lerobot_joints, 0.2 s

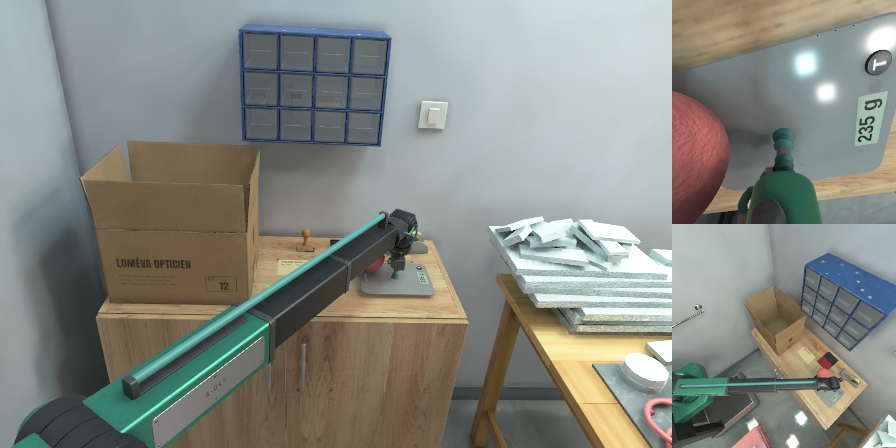R joints 36 88 253 228 0 -88 -36, 827 -565 15, 1 0 -100, 0 -100 0, 0. Torso joints 540. Camera -387 -285 825, 89 -7 -46, -5 -100 6
{"j1.pos": 36.1, "j2.pos": 88.1, "j3.pos": 253.3, "j4.pos": 227.9, "j5.pos": 0.1, "j6.pos": -87.8, "j7.pos": -36.2, "grip.pos": 0, "t1.pos": 539.6}

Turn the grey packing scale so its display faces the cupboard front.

{"j1.pos": 36.1, "j2.pos": 88.0, "j3.pos": 253.3, "j4.pos": 227.9, "j5.pos": 0.1, "j6.pos": -87.8, "j7.pos": -36.3, "grip.pos": 0, "t1.pos": 539.6}
